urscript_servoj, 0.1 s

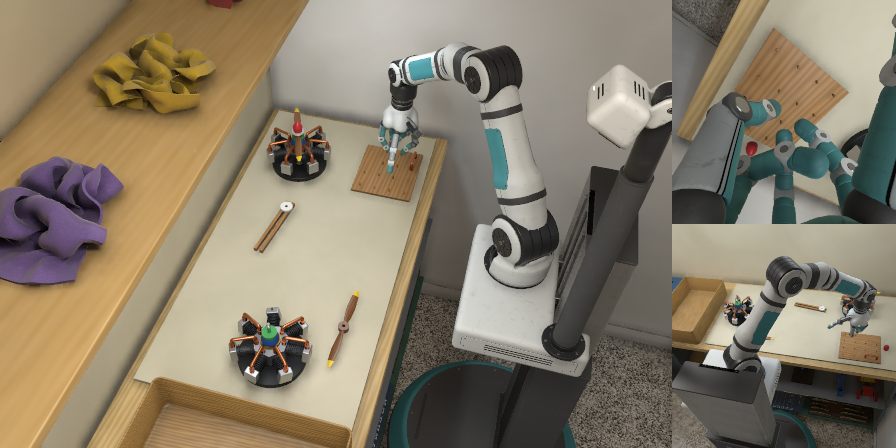R joints 48 30 98 2 54 -34, 428 -401 164, 0 5 -100, 96 -28 -1, 21, tips 0 -18 147, 112 -36 129, 11 15 147, -11 15 147, 20 7 93. Torso joints 729. Base. Camera 172 1082 1487, 19 -64 -74, -96 -28 0
servoj([0.8455, 0.5206, 1.7094, 0.0413, 0.9491, -0.5867])
rq_move(222)
set_thumb([0.000, -0.018, 0.147])
set_index([0.112, -0.036, 0.129])
set_middle([0.011, 0.015, 0.147])
set_ring([-0.011, 0.015, 0.147])
set_little([0.020, 0.007, 0.093])
set_torso([0.729])
set_base([0.000, 0.000, 0.0000])

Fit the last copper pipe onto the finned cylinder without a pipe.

servoj([0.9330, 0.6419, 1.5918, 0.0359, 0.9477, -0.8289])
set_thumb([0.000, -0.019, 0.147])
set_index([0.111, -0.036, 0.129])
set_ring([-0.010, 0.015, 0.147])
set_little([0.020, 0.007, 0.094])
set_base([0.000, 0.000, 0.0001])
